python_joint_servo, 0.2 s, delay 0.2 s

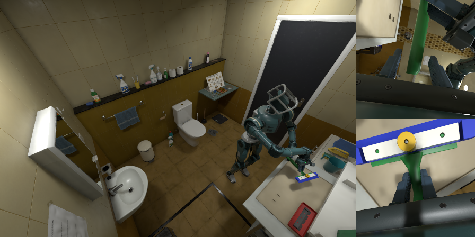R joints 94 15 -103 93 -107 80 92, 507 -24 156, 34 -9 -94, -18 -98 3, 20. L joints 8 41 -46 121 85 -10 39, 386 3 154, 48 -88 -3, 2 -3 100, 52. Torso joints 509. Base. Camera 660 -1207 1374, -71 25 -66, 39 92 -7
right.servo_j([1.642, 0.257, -1.792, 1.625, -1.873, 1.391, 1.597])
right.gripper.move(0.020)
left.servo_j([0.143, 0.710, -0.795, 2.115, 1.488, -0.179, 0.675])
left.gripper.move(0.052)
torso.move(0.509)
base.move(0.000, 0.000, 0.000)

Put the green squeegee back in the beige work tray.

right.servo_j([1.598, 0.218, -1.807, 1.523, -1.897, 1.317, 1.465])
right.gripper.move(0.000)
left.servo_j([-0.257, 0.780, -0.422, 2.242, 1.977, -0.355, 0.139])
